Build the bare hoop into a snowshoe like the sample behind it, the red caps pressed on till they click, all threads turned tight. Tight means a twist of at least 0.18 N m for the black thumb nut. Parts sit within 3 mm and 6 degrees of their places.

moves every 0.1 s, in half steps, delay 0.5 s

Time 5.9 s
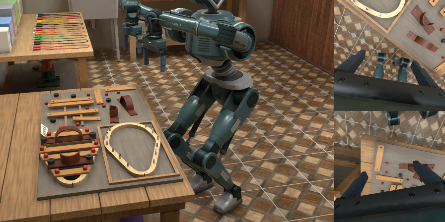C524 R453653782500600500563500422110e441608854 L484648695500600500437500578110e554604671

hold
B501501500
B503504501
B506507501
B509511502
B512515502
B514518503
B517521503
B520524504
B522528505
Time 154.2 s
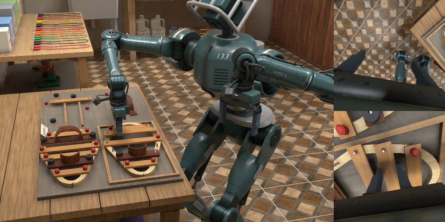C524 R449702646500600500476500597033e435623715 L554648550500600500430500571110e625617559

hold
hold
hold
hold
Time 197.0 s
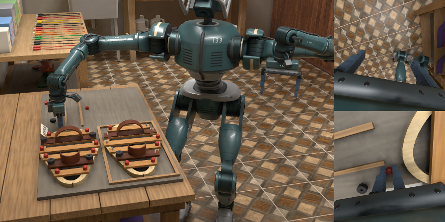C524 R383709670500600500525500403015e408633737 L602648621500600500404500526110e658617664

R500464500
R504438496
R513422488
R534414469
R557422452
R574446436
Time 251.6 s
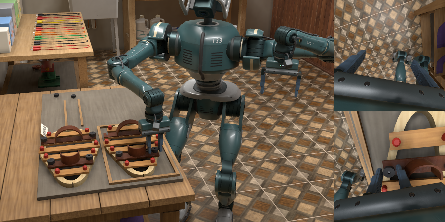C524 R485700608500600500417500444033e448640672 L602648621500600500404500526110e658617664

hold
R500500500500504500500
R500500500500516500500
R500500500500530500500
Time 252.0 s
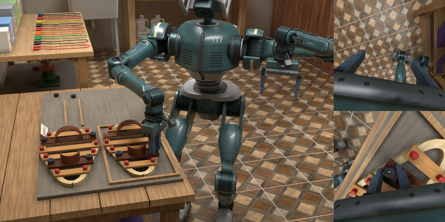C524 R485700608500600500466500406028e448639672 L602648621500600500404500526110e658617664

R500500500500550500500
R500500500500564500500
R500500500501570501500
R500500500503572500500
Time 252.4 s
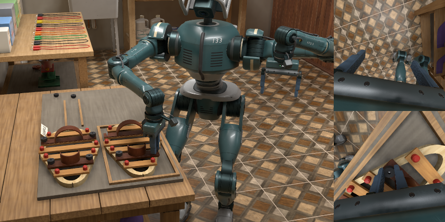C524 R485700608500600500466500406024e448639672 L602648621500600500404500526110e658617664

R500500500501572499500
R500500500501570499500
R500500500501570499500
R500500500501572499500
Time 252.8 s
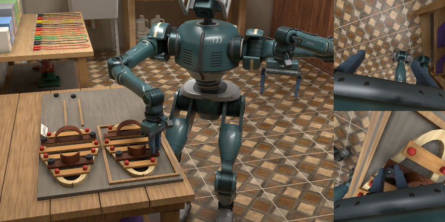C524 R485700608500600500432500426023e448640672 L602648621500600500404500526110e658617664

R500500500501574499500
R500500500501572499500
R500500500501570499500
R500500500503570500500
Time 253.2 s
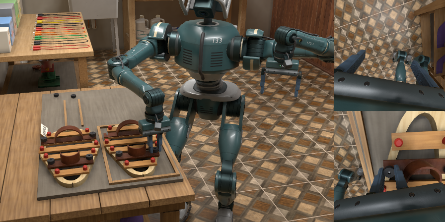C524 R485700608500600500405500470023e448640672 L602648621500600500404500526110e658617664

R500500500503572500500
R500500500500572500500
R500500500500572500500
R500500500501570501500e500494500
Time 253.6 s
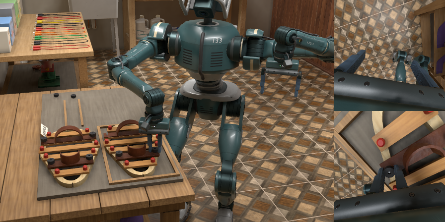C524 R485700608500600500403500524023e448641672 L602648621500600500404500526110e658617664

R500500500503556500500
R500500500501540499500
R500500500500522500500
hold
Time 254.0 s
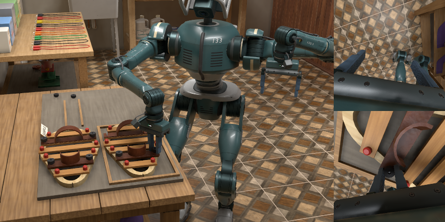C524 R485700608500600500429500570023e448641672 L602648621500600500404500526110e658617664

hold
R500500500500510500500
R500500500500518500500
R500500500500520500500
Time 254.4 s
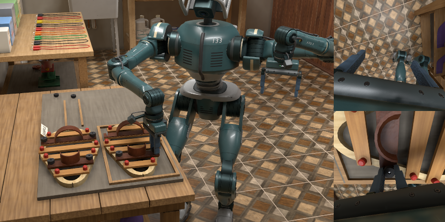C524 R485700608500600500458500591023e448641672 L602648621500600500404500526110e658617664

R500500500500520500500
R500500500500514500500
hold
hold
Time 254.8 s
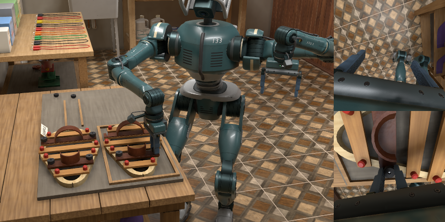C524 R485700608500600500463500593023e448641672 L602648621500600500404500526110e658617664

hold
hold
hold
hold
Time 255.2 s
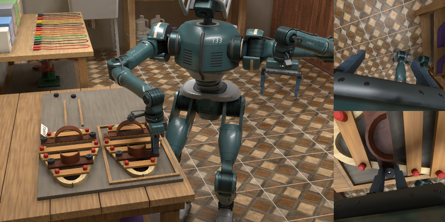C524 R485700608500600500472500596023e448641672 L602648621500600500404500526110e658617664

hold
R499500501500512500500
R499500501500520500500
R500500500501524499500
R500500500501524499500
R500500500501516499500
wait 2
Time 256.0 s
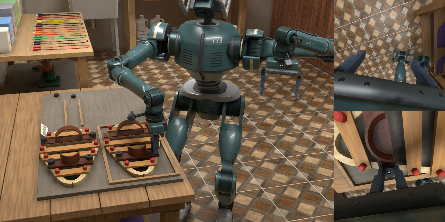C524 R485700608500600500477500597023e448641672 L602648621500600500404500526110e658617664

hold
R500500500500502500511
hold
hold
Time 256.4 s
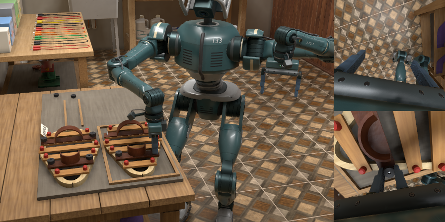C524 R485700608500600500489500599023e448641672 L602648621500600500404500526110e658617664

hold
R500496500
R500482500
R497464503500500500508
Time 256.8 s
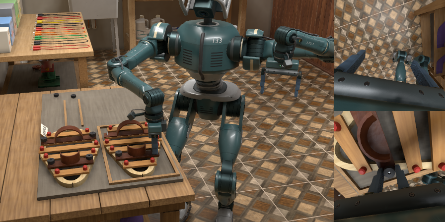C524 R485700608500600499489501599034e448641672 L602648621500600500404500526110e658617664

R485444522500498500500
R468434545500494500500
R445448571500490500500
R430468592500486500500
R422488605501484501500
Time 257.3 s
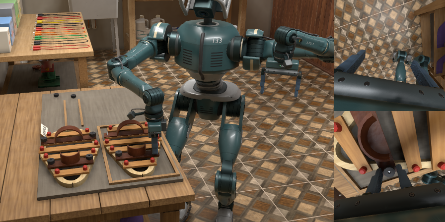C524 R485698608500600500490500599034e447639672 L602648621500600500404500526110e658617664

R422496608501484501500
R420500609501482499500
R420500609501480499500
R420502606501482501500
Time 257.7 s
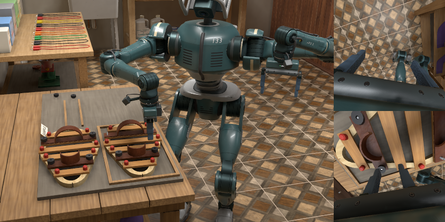C524 R477686620500600499485501599042e431635683 L602648621500600500404500526110e658617664

R420502606501482501500
R422502608501480501500
R422502608501478501500
R422500608503478500500
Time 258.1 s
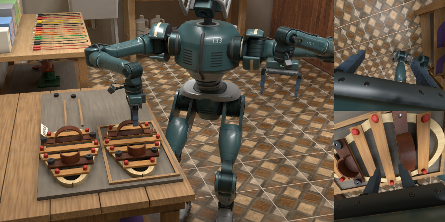C524 R460685643500600499472501596042e415634707 L602648621500600500404500526110e658617664

R422500605503480500500
R420500606501480501500
R422500608500480500500e533484636
R422500608500480500500
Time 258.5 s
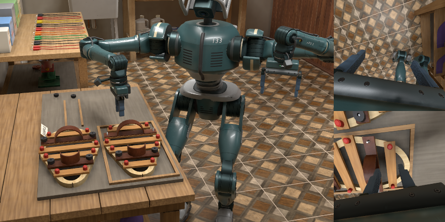C524 R444685667500600499459501591042e408633736 L602648621500600500404500526110e658617664

R422500608501478501500
R420500609501478501500
R420498606501480501500e562490587
R422498605501482501500e560494573
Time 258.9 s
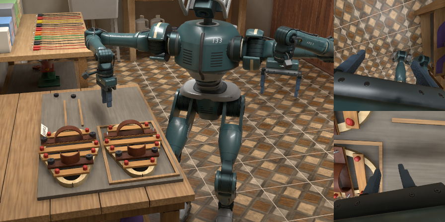C524 R428685690500600500445500584042e412629766 L602648621500600500404500526110e658617664

R423498606501482501500e556496560
R423500606501482501500e548496545
R423502606501482501500e542502538
R423506606501482501500
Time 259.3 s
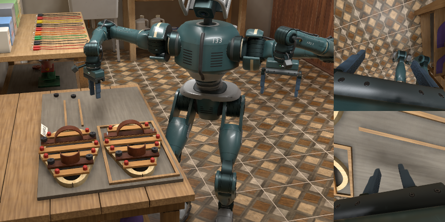C524 R412686713500600499433501574042e426626789 L602648621500600500404500526110e658617664

R426518604501484501500
R435538590503486500500
R450550567501488501500e501514501
R470550538501492501500e495520497
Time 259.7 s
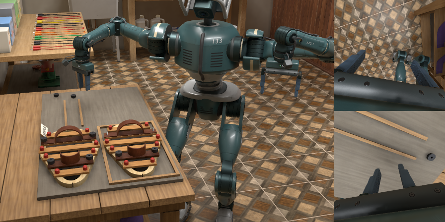C524 R395686736500600500424500565042e437626800 L602648621500600500404500526110e658618664

R488542516500496500500
R497522503
hold
R499500499
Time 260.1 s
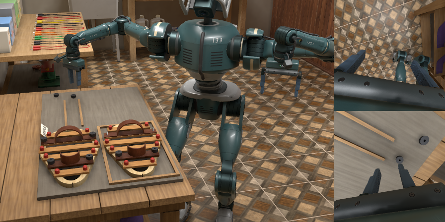C524 R381691757500600500417500556042e439626802 L602648621500600500404500526110e658617664

hold
R500502500
R501510499
R500522497500498500500
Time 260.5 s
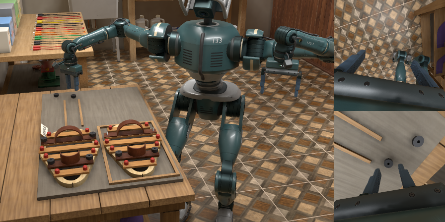C524 R379699761500600500416501554042e439629801 L602648621500600500404500526110e658617664

R499534496
R500540497
R500536500
R500526500e496514496
R500514500
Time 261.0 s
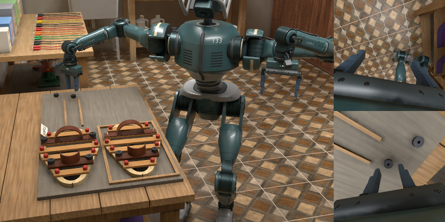C524 R379700761500600500416500554042e438629801 L602648621500600500404500526110e658617664

hold
R500500500
R500500500501500501460
R500500500501500501460
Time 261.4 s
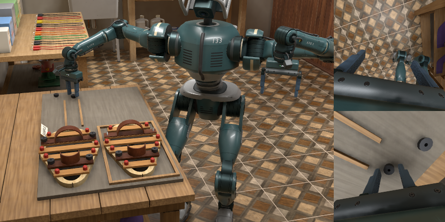C524 R379708760500600500415501553042e437631800 L602648621500600500404500526110e658618664

R500500500500500500460
hold
hold
hold
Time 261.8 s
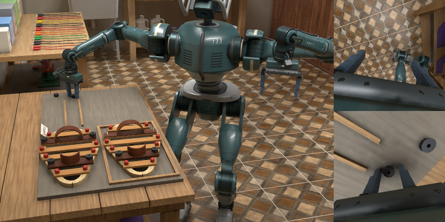C524 R379709760500600500415500553042e437631800 L602648621500600500404500526110e658618664

hold
hold
R500482500
R501460499
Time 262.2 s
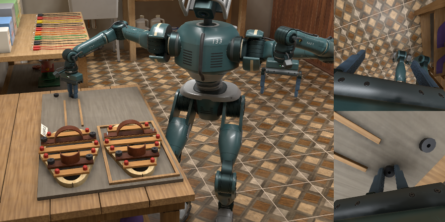C524 R379709760500600500415500553024e437631800 L602648621500600500404500526110e658618664

R501432499500498500500
R501408499500492500500e514478509
R504388496500476500500e514478509
R510376491500458497500e505476503
R519374483500448497500e503474500
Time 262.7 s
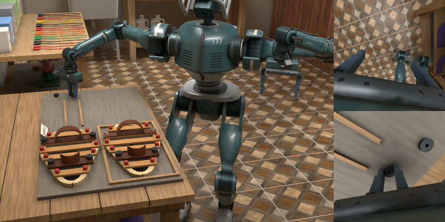C524 R379705760500600500415500553024e438630801 L602648621500600500404500526110e658618664

R531378469500440500500
R550396450500436500500
R566418433501434499500e499462493
R581456420501432499500
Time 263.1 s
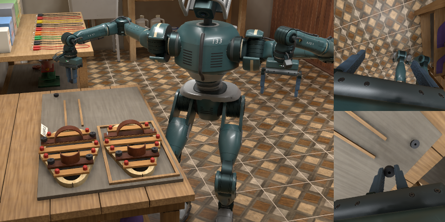C524 R379682759500600500408500538024e440625802 L602648621500600500404500526110e658617664

R591484410500430497500
R595496405499426499500e479486479
R593500406499424499500e469488471
R596502406500422497500e453498456
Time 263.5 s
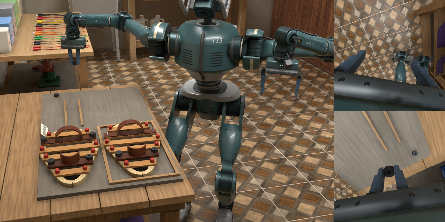C524 R389659749499600500400499493024e440618801 L602648621500600500404500526110e658617664

R595504405499422499500e440512441
R595504405499422499500e429520424
R597502405499420499500e421530399
R597502405500420497500e416542373
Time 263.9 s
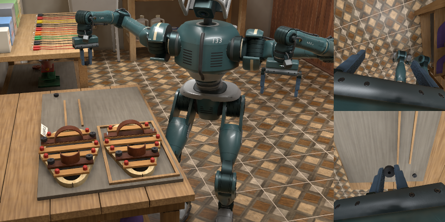C524 R408656730499600500418500442024e436615797 L602648621500600500404500526110e658617664

R594502408500422497500e426552349
R596500406497422497500e442560324
R596502406499422499500e464560310
R593500406499424499500e492538317
